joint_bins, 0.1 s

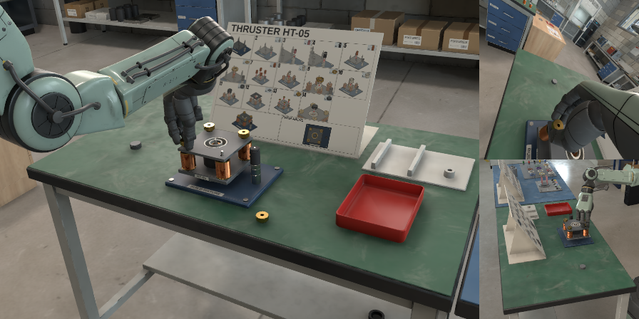R joints -7 17 80 34 -82 -67, 588 183 112, 0 0 -100, 29 96 0, 18, tips 19 37 149, 31 73 150, 8 76 150, -13 49 79. Torso joints 824. Base. Camera 18 -589 565, 60 64 -47, 71 -71 -5

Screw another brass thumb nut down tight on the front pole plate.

124 121 138 116 140 156 1 128 130 127 128 127 128 128 127 128 128 128 128 128 128 128 128
